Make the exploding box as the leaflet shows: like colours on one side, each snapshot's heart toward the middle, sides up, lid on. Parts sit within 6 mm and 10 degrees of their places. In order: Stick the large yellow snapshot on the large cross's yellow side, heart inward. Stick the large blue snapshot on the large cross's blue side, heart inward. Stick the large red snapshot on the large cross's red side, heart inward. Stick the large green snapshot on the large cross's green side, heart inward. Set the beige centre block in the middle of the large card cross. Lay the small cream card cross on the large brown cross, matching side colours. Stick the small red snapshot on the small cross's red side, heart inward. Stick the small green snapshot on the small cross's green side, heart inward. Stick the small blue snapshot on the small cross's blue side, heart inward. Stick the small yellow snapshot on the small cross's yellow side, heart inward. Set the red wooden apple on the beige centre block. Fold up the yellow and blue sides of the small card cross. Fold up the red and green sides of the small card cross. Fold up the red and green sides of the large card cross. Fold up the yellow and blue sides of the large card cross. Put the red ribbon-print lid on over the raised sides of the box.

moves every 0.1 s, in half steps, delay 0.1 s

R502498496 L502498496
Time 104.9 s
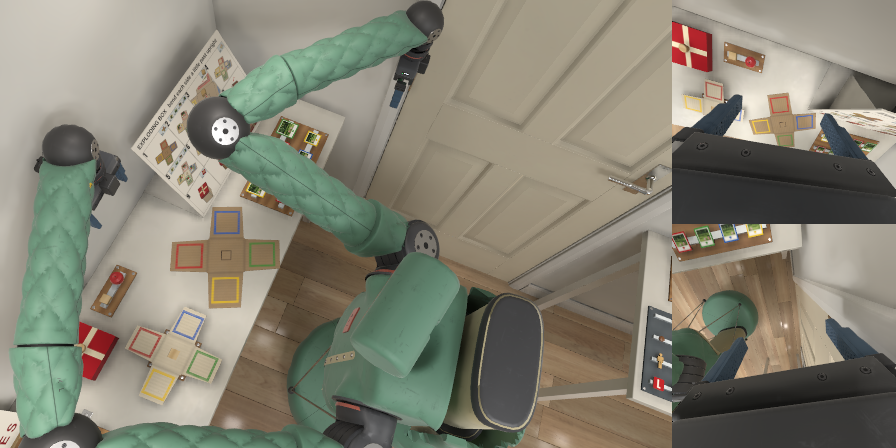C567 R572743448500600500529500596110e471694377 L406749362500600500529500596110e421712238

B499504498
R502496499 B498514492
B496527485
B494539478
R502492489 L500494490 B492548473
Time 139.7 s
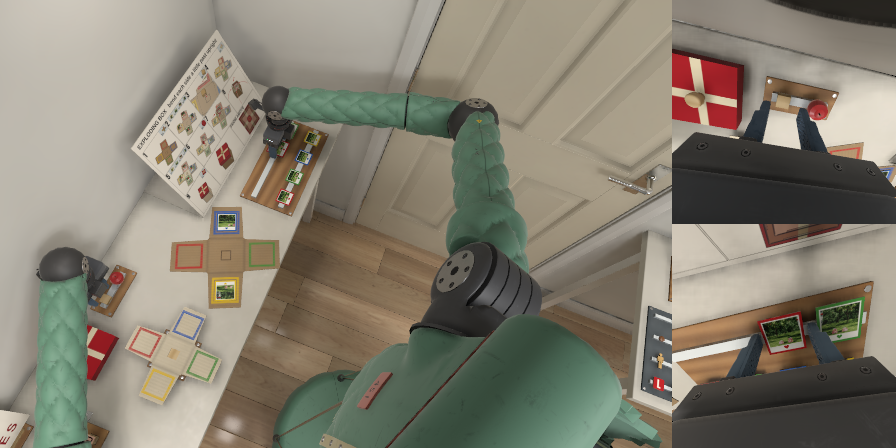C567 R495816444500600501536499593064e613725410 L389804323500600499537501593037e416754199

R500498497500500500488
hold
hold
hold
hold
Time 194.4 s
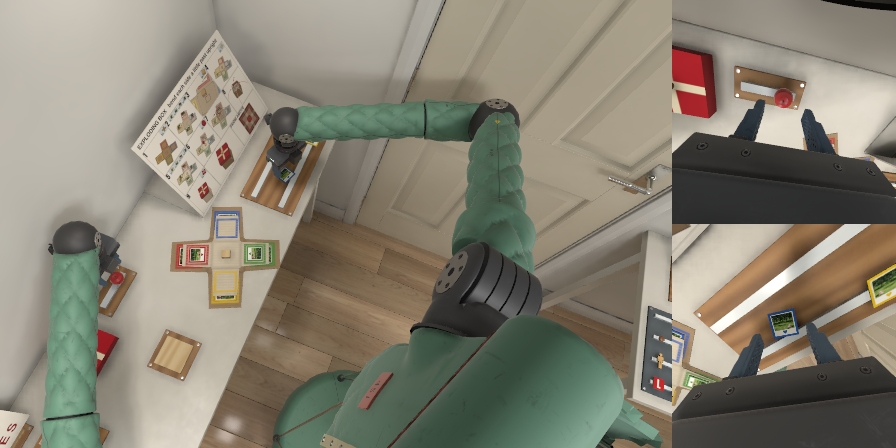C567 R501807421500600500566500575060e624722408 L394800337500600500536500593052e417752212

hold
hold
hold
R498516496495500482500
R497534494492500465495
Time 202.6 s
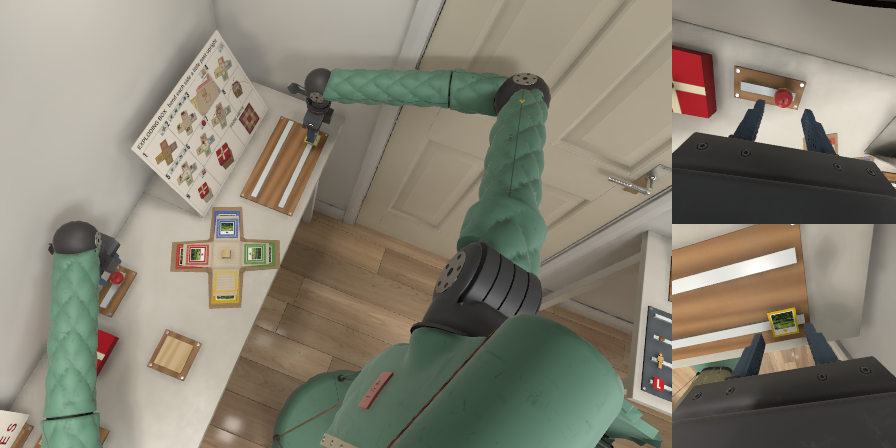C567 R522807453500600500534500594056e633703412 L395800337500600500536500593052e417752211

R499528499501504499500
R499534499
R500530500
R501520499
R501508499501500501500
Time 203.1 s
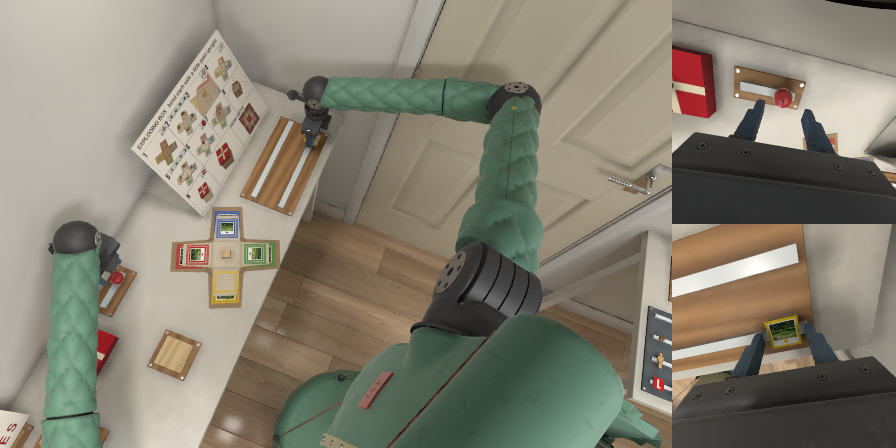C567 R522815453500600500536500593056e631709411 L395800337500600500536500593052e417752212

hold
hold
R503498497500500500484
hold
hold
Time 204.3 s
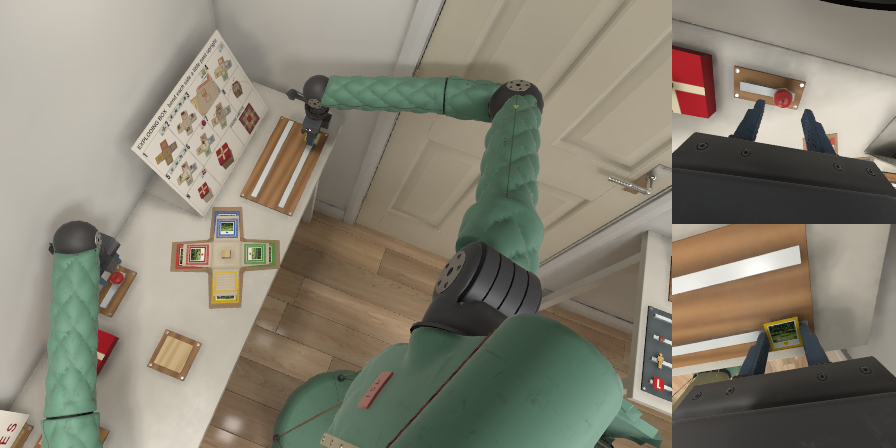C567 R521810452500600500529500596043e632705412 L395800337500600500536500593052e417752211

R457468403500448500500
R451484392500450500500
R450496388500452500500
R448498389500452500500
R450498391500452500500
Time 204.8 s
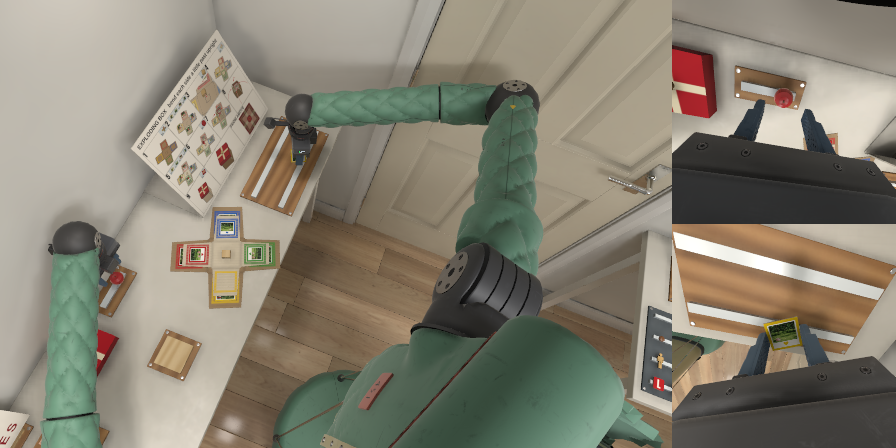C567 R509805428500600501487499599043e629710411 L394800337500600500536500593052e417752212

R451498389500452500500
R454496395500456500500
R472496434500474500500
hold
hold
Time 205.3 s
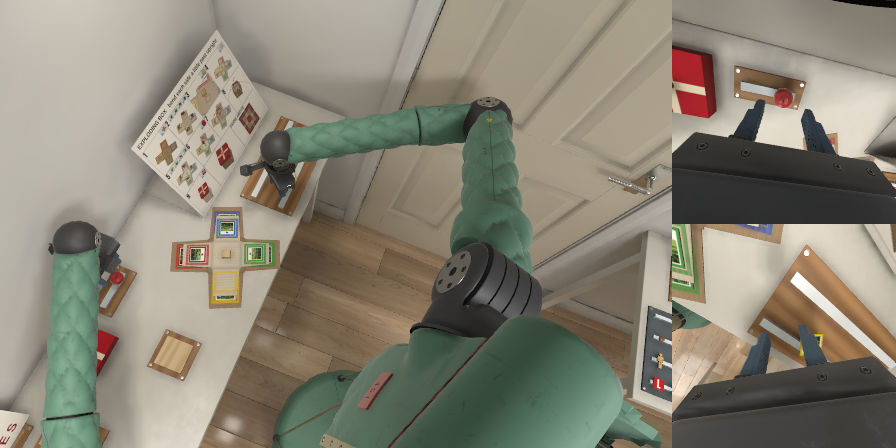C567 R496805402500600501450499586040e620722410 L394800337500600500536500593052e417752212

R510498515500508500500
R518500534500516500500
R527502556500524500500
R531506566499530501515
R530502559499528501500
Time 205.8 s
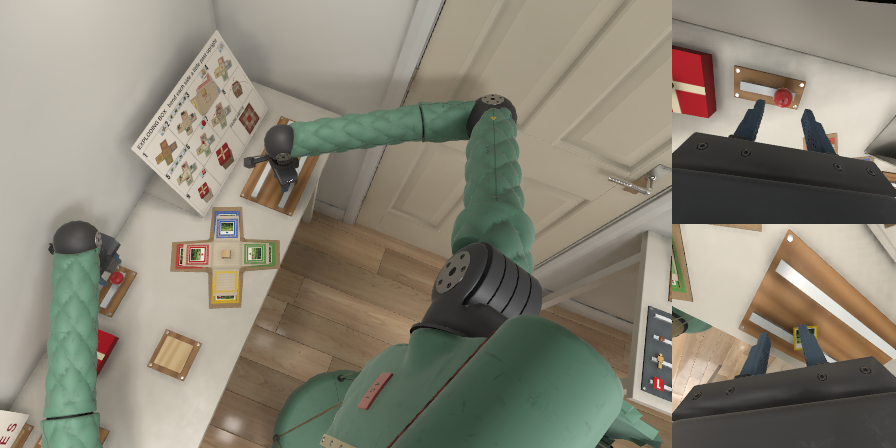C567 R499805409500600501459500591040e622719410 L395800337500600500536500593052e417752212

R521500539500518500500
R510498518500508500500
hold
R500496497
hold
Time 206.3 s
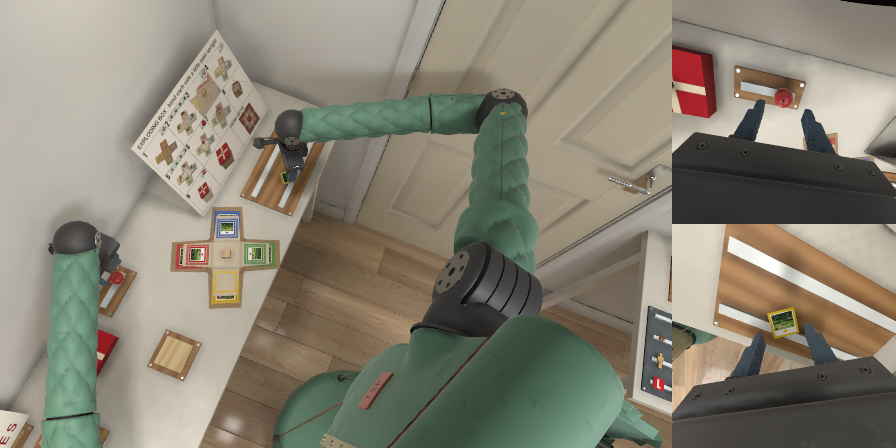C567 R504806419500600500473500596055e626715411 L395800337500600500536500593052e417752212

hold
hold
hold
R500516500494500477500
R500534500488502458500
R497540497489500465500
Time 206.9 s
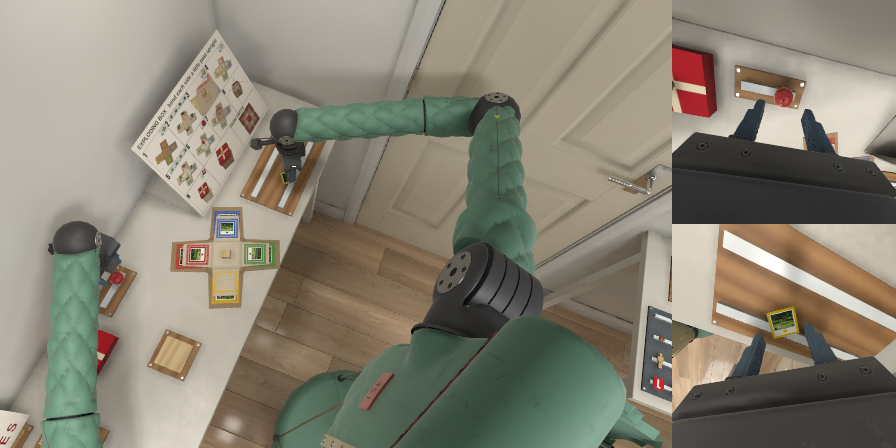C567 R504809419510599496473507596055e623718410 L395800336499600500536500593052e417752212

R503536497
R507524496500500497500
R508510494
hold
R500500497500500500485
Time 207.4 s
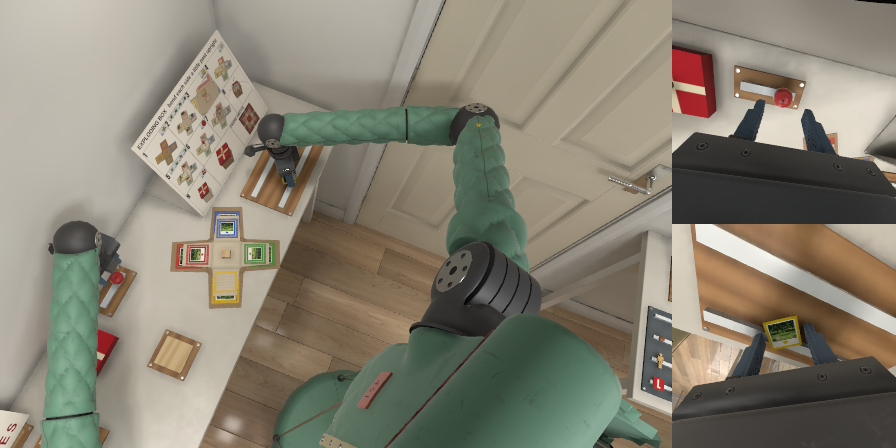C567 R505816419521597492475513596055e615727409 L395800337500600500536500593052e417752211

R499500499
hold
hold
hold
hold
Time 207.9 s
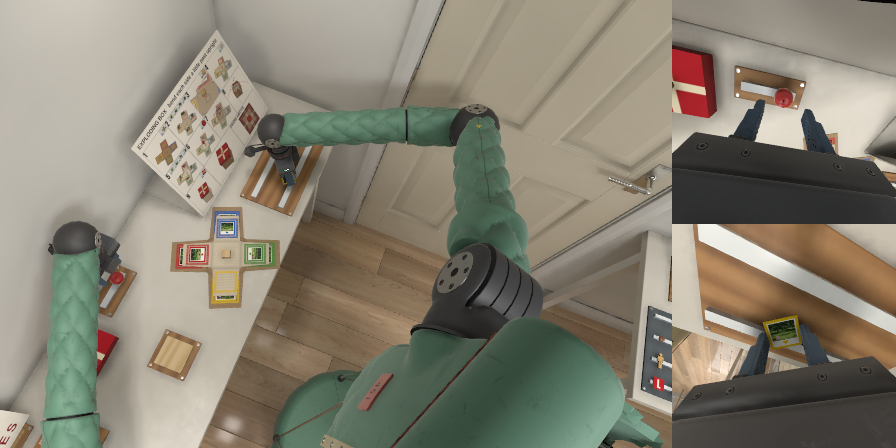C567 R504816419521597492475513596043e614728409 L395800337500600500536500593052e417752212

hold
hold
R501478499506496503500
R498454493511488505500
R481442465513472510500
R465444430514456511500
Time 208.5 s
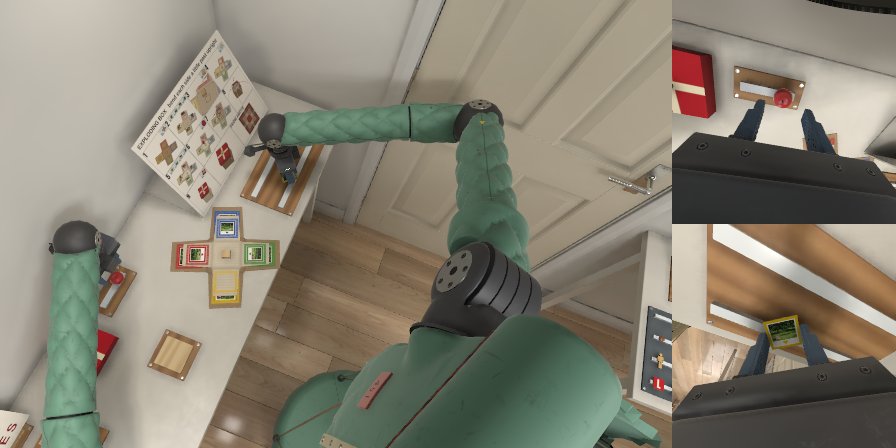C567 R504810418519598499468507594043e616725410 L394800337500600500536500593052e417752212

R456464405507450510500
R450484391497450506500
R447494388494454503500
R448498386494456503500
R450498388493458504500
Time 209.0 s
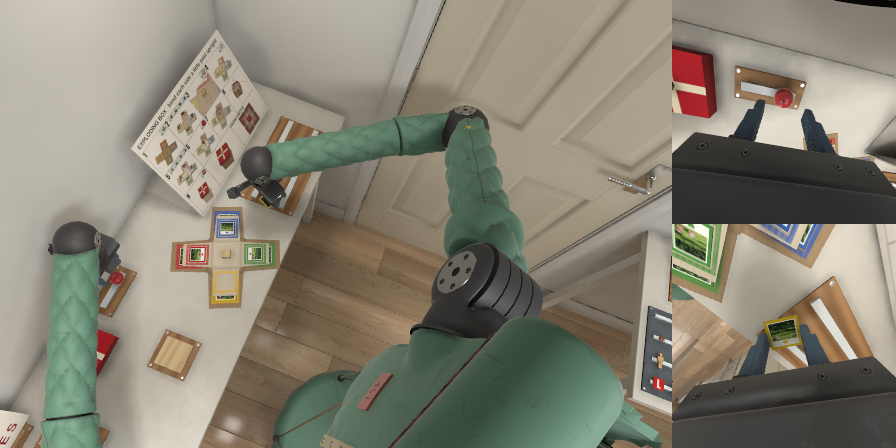C567 R488804388509599507426502568043e606733408 L394800337500600500536500593052e417752212

R452498388494458503500
R451498384494456503500
R448496384496454504500
R450498388494456506500
R451500386493456504500
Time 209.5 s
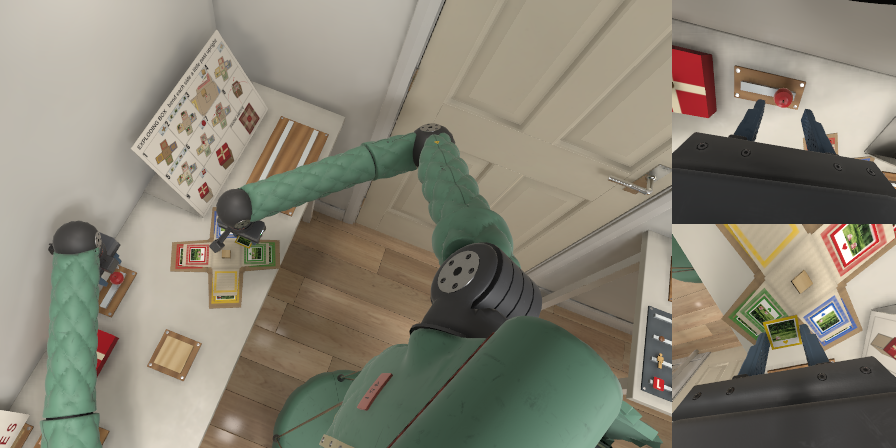C567 R475804361504600505407502536043e592743404 L395800337500600500536500593052e417752212

R453510393494452503500
R458522405494452503500
R473532435494464503500
R488534466496478502500
R498520490497490500500
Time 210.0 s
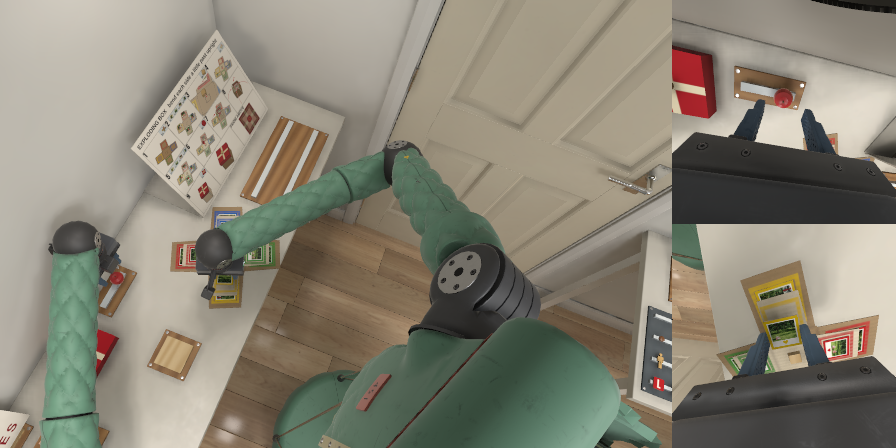C567 R464811338500600501400500497043e575754397 L394800337500600500536500593052e417752212

hold
hold
hold
R500508497
R500518497501500501500
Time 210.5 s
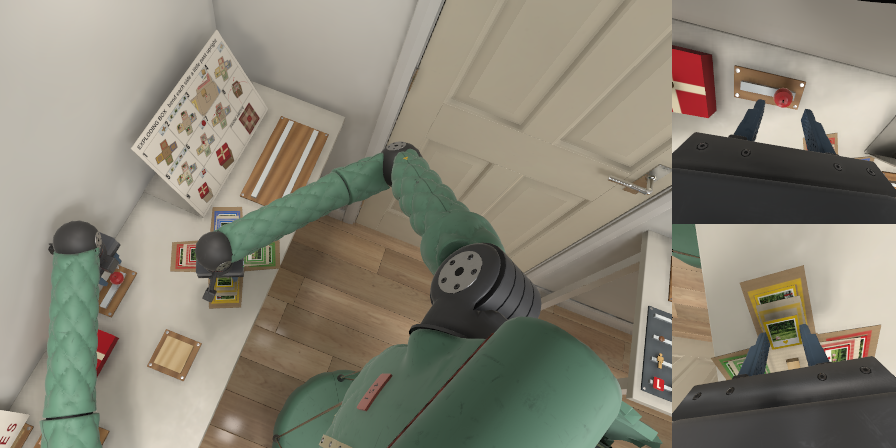C567 R464813338500600500400500495043e575754397 L395800337500600500536500593052e417752212

R501520499
R501516499
R503512497
R503508497
hold
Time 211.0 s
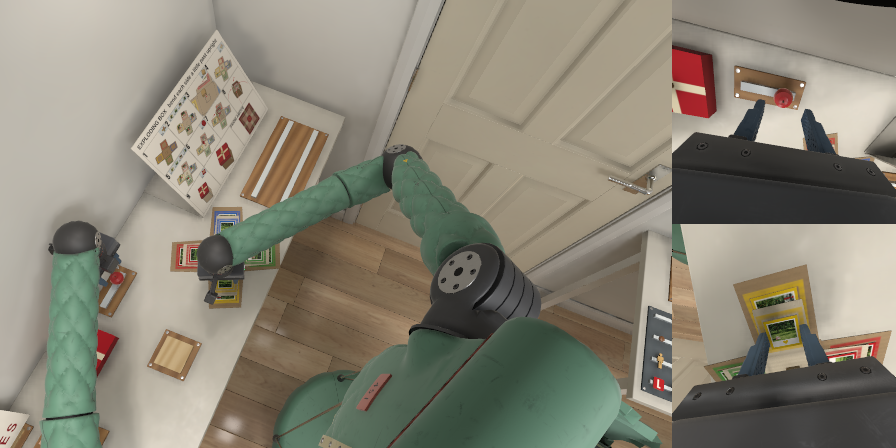C567 R464818338500600500400500495043e576756396 L395800337500600500536500593052e417752212

R499498499500500500510
R499498499500500500507
hold
hold
R503496497
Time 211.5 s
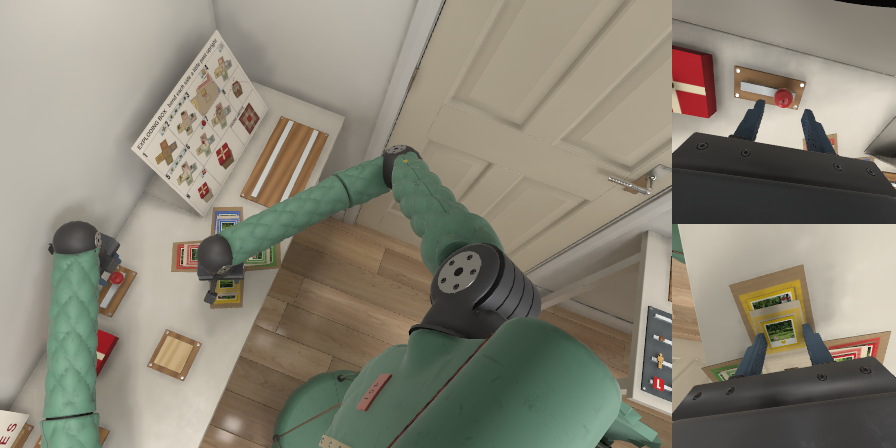C567 R464818338500600500400500495050e575756396 L395800337500600500536500593052e417752212

R503490497
R500484497
R500486497
R500490497500500500474
hold
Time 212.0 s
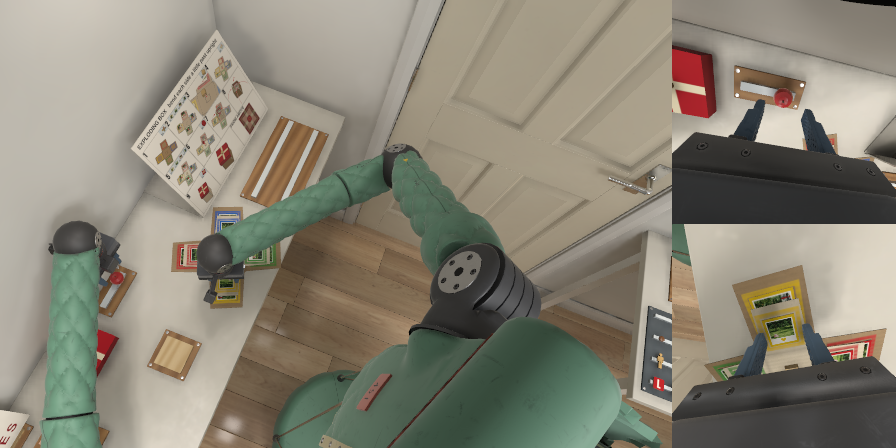C567 R464816338500600500400500495050e575755396 L395800337500600500536500593052e417752212

R501500499
R501506499
R501510499
R501510496
R501510496
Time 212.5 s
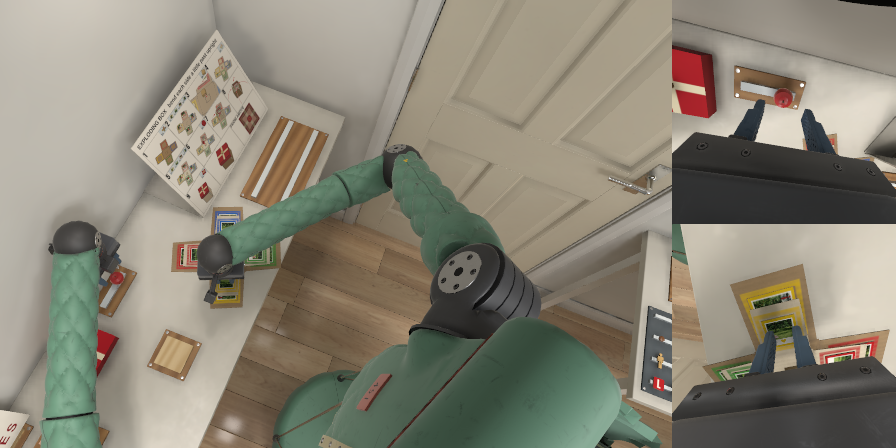C567 R464818338500600500400500495024e576755396 L395800337500600500536500593052e417752212

hold
hold
R500486497 L500512497
R501462499 L500528497
R500430514 L501540496
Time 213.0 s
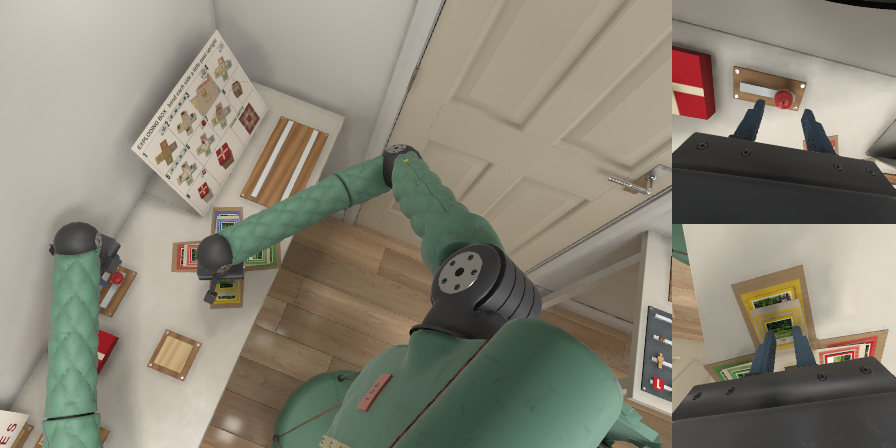C567 R463815338500600500400500495024e575755397 L394803337500600500536500593052e418753212

R499410533 L504544496
R496418562 L503538497
R496442588 L501528499
R494464605 L501518499
R492478609501500499540 L501510496
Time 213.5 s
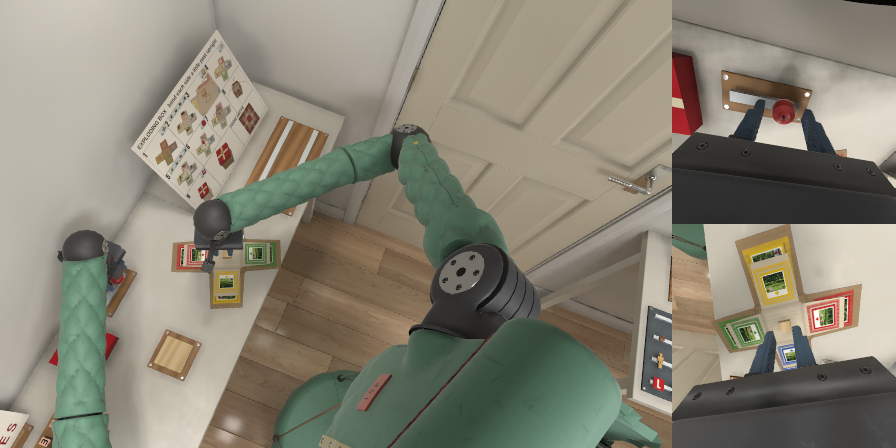C567 R463798354500600500400500495024e578745404 L395813337500600500536500593052e420756212

R492484612501500499540 L500502497
R491484613500500500540 L500498497500500500476
R491482611501502501524
R492482612
R494484605
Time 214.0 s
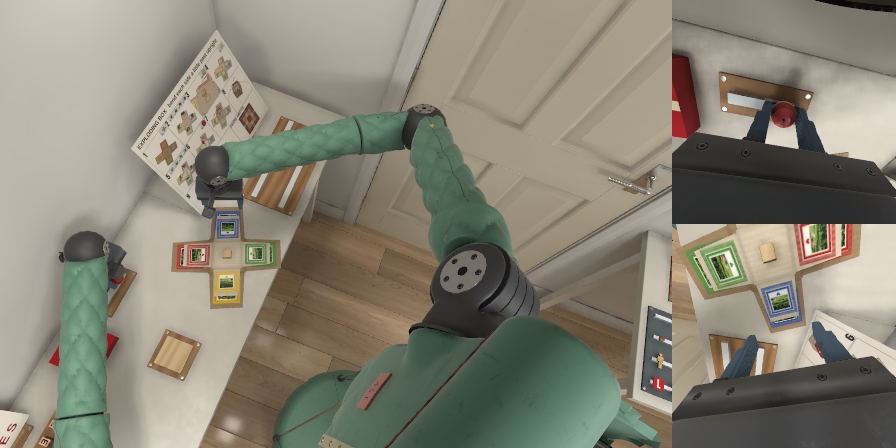C567 R461794385500600500400500495076e585733411 L394814337500600500536500593032e421757212

R495484598
R496488574
R498492545
R498494520
hold
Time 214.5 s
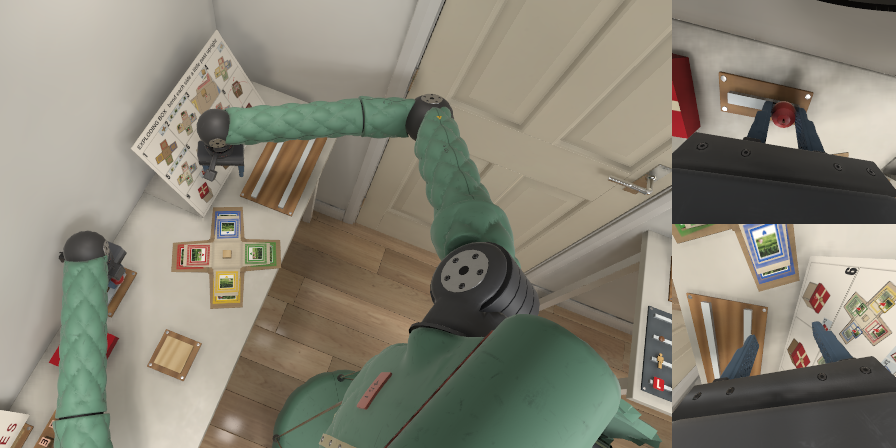C567 R461792407500600500400500495076e587728413 L394814337500600500536500593032e421757212

hold
R501496496500500500500
R501496499
R501496499
R501496499 L503498500
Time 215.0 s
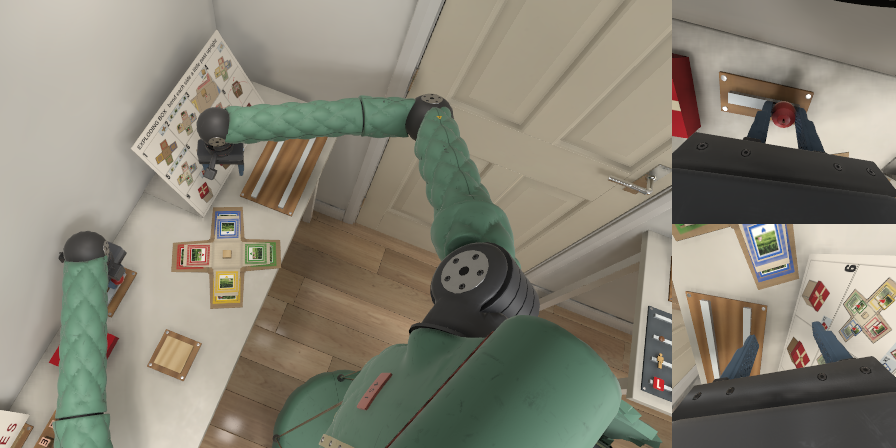C567 R460792407500600500400500495076e587727414 L394814336500600500536500593032e421757212

R501496499
hold
hold
L504472498500498500500
L513448501500494500500
L547438512501488499500e502494521
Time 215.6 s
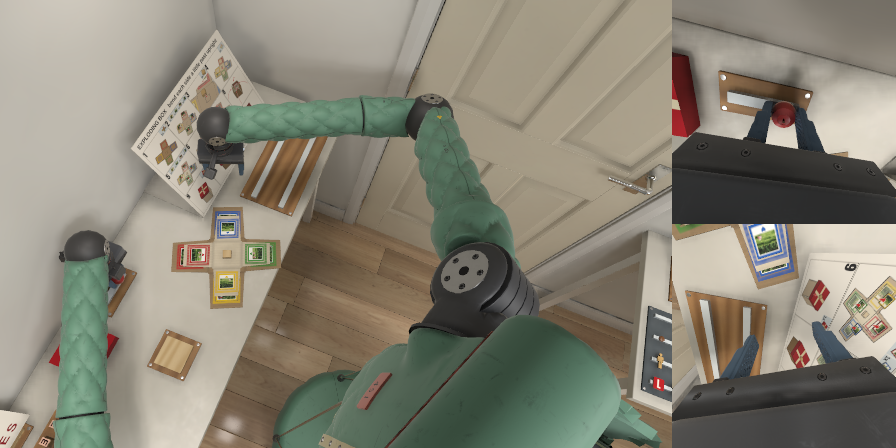C567 R460792407500600500400500495076e587727414 L395812337500600500536500593032e421757212

L587448525501482499500e516508532
L611466534500480500500e531522543
L620488537500480500500e541530550
L621498539500480500500e548532551
L620498537500482500500e549532553
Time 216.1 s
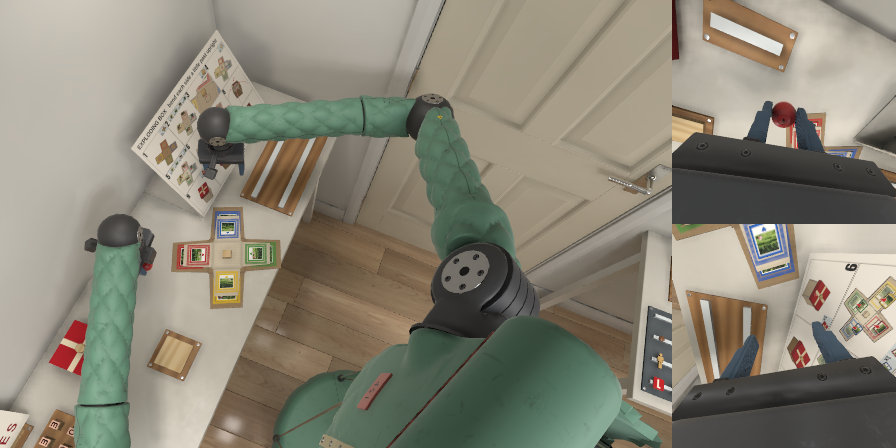C567 R461792407500600500400500495076e587727414 L421802345500600500519500598032e429762220

L621498536500482500500e553532554
L621498536500482500500e556530557
L617502534500480500500e558528555
L610508533500480500500e560528553
L580518524500486500500e549520539
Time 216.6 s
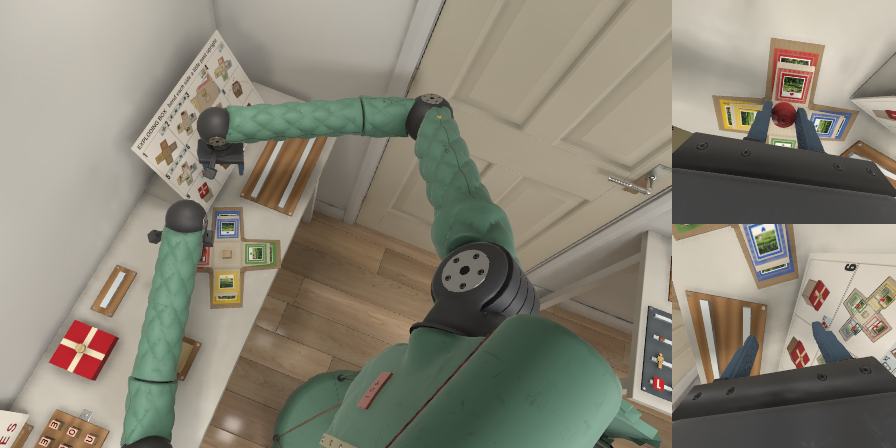C567 R460792407500600500400500495076e587728414 L454803354499600500500500600032e444771231

L547524512501492499500
L517516502501496499500
L504504499
hold
hold
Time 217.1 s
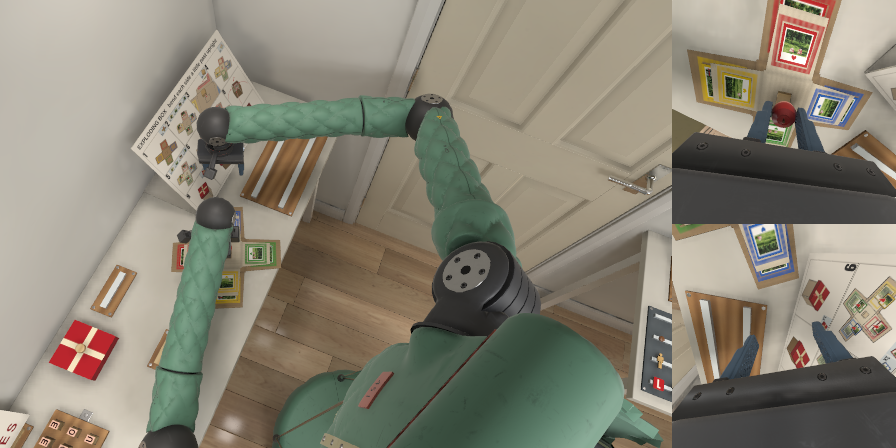C567 R460792407500600500400500495076e586728413 L463807357500600500495500600032e448774233

L503510497
L504522496500498500500
L503528494
L500524497
L499516499
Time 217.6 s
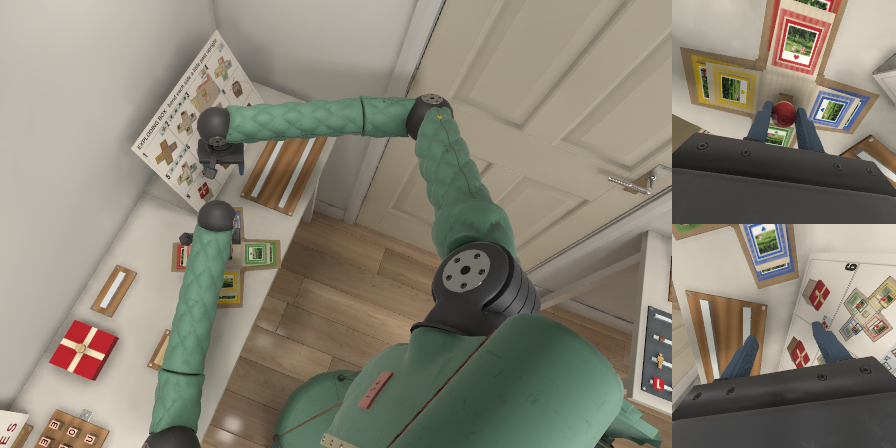C567 R461792407500600500400500495076e587728414 L463812357500600500494500600032e450775232

L500510497
L501508499
L501506499
L501508499
L501506499
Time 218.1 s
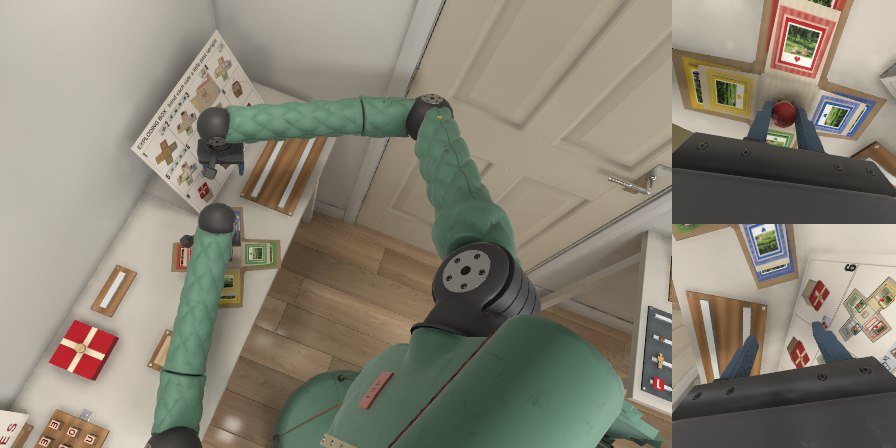C567 R461792407500600500400500495076e586728414 L463814357500600500494500600032e451776232

L500502497
L500498497
hold
L503498497501500501514
hold
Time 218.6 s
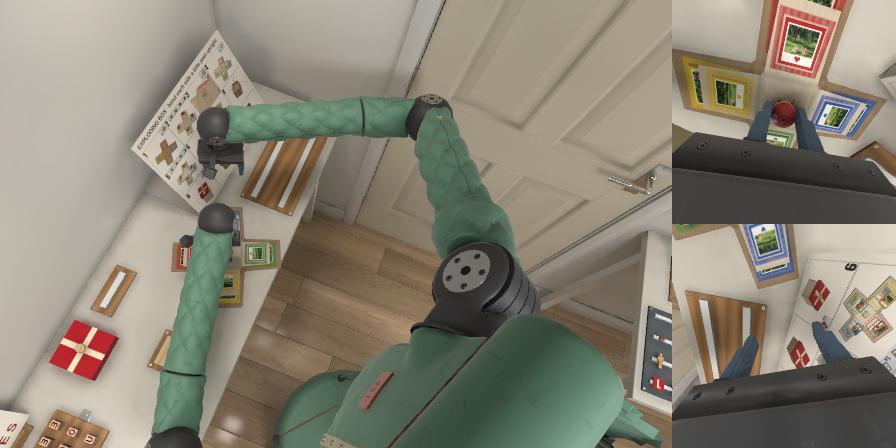C567 R460792407500600500400500495076e586728413 L463814357500600500494500600032e451776232

hold
L500496497
hold
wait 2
R504504479 L501480499500506500500
R505516457 L501462496500518500500e478478515
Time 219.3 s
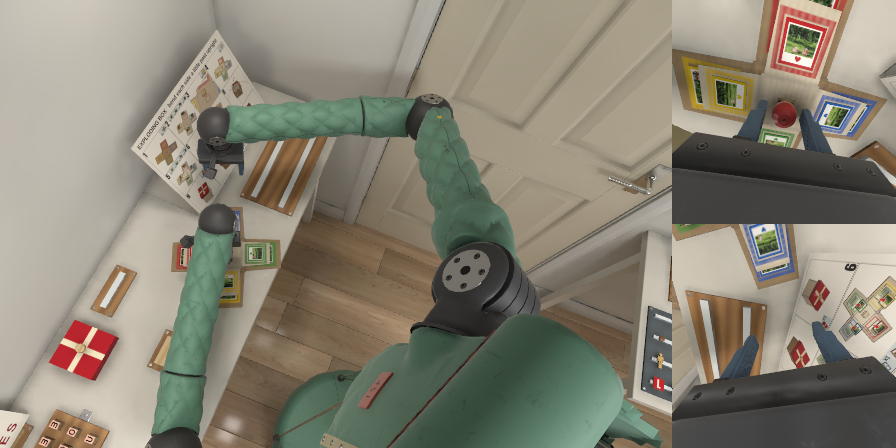C567 R460792407500600500400500495076e586728414 L463815357500600500494500600046e450776231

R506530431 L501454484500540500500e459468505
R508540414 L502454472500560500500e448464494
R508552411 L503464462500572500500e446464484
R507556421 L503478453500576500530e446464476
R506550450 L506488445499576499500
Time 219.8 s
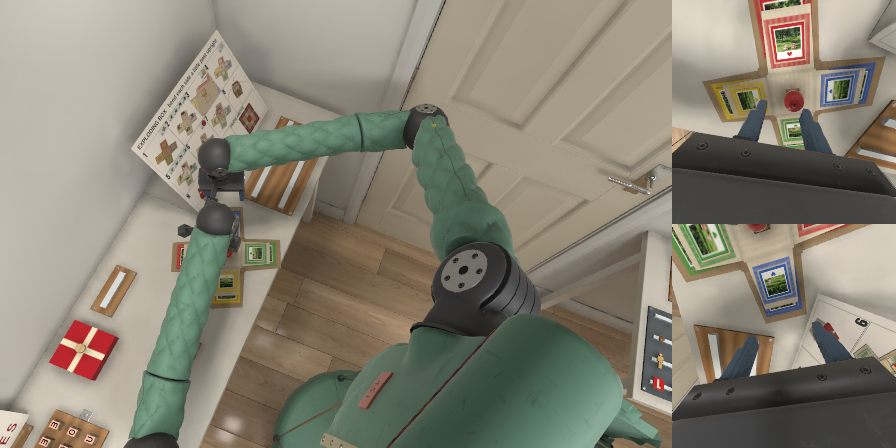C567 R461802389500600500400500495076e585735410 L463805352499600500536500593046e439769229

R504540476 L507494438499578499500
R501520493 L507502440500578500500
L505506446500576500500
L505518452499574499500
L503526462499566499500e468470481
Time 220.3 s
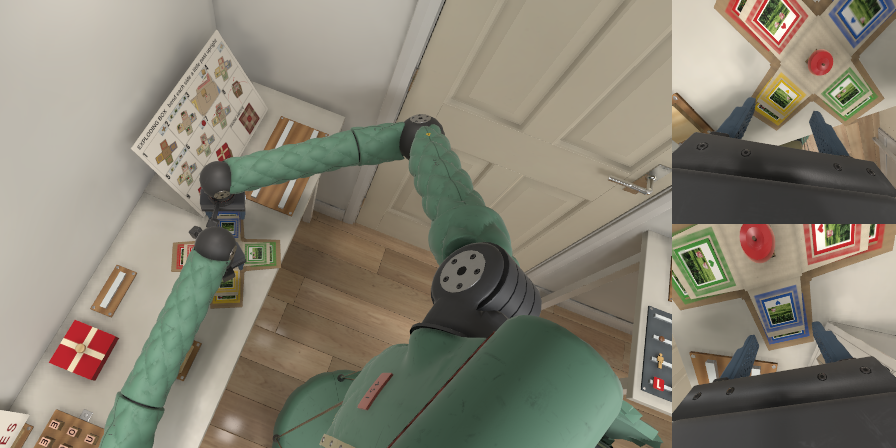C567 R462811382500600500400500495076e585739407 L464804337499600500589500545076e425760217

L504528476500552500500e477476492
L501520490500534500500
L501512496500516500500
L501500499500504500500
hold
